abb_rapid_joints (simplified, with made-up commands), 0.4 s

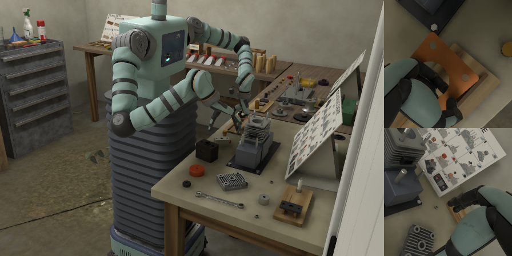R joints 19 40 -10 127 76 -106 49, 419 -219 192, 0 0 -100, 91 42 0, 81, tips 13 -10 103, 18 89 104, 3 89 105. L joints 51 63 -78 118 86 -84 91, 308 219 54, -60 4 -80, -80 4 60, 0, tips 15 -30 90, 16 -43 91, 6 -37 53. Torso joints 322. Base. Camera 817 -1274 694, -41 82 -41, 89 46 3
T_ROB_R: MoveAbsJ [18.8,40.4,-10.3,127.3,76.5,-106.3,48.7], v10, fine, tool0;
T_ROB_R: g_MoveTo 80.6;
T_ROB_R: Set_thumb [13.1,-10.0,102.9];
T_ROB_R: Set_index [18.1,88.9,104.3];
T_ROB_R: Set_middle [3.4,89.4,105.1];
T_ROB_L: MoveAbsJ [50.7,63.2,-77.5,118.4,85.8,-84.3,90.9], v10, fine, tool0;
T_ROB_L: g_MoveTo 0.0;
T_ROB_L: Set_thumb [14.9,-29.6,89.7];
T_ROB_L: Set_index [16.0,-42.6,91.1];
T_ROB_L: Set_middle [5.8,-37.5,53.5];
Set_torso [321.8];
Set_base [0.0,0.0,0.0];

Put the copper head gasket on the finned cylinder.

T_ROB_R: MoveAbsJ [18.7,40.4,-10.3,127.3,76.5,-106.4,48.8], v10, fine, tool0;
T_ROB_R: Set_thumb [13.1,-10.3,102.9];
T_ROB_R: Set_index [18.0,88.8,104.4];
T_ROB_R: Set_middle [3.4,89.7,105.1];
T_ROB_L: MoveAbsJ [65.2,55.5,-77.9,114.2,104.3,-95.3,99.6], v300, fine, tool0;
T_ROB_L: Set_thumb [15.5,-32.3,88.7];
T_ROB_L: Set_index [16.5,-39.0,89.1];
T_ROB_L: Set_middle [5.8,-37.5,53.4];
Set_base [-0.1,0.0,0.0];
